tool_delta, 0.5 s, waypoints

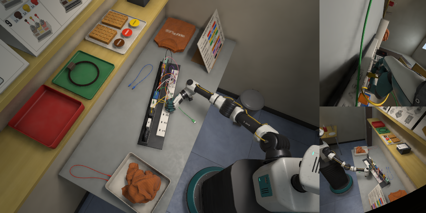R 60 1289 659, -93 35 6, -9 -6 -99, 4, tips 17 33 106, 20 60 108, 6 45 63, -10 43 56, -22 42 51. Base. Camera 1352, 2 89 45, 100 -2 0

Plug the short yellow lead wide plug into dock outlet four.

R507500500500499505496t501508496i501489494m500500501r500500501l500500500 B500500500
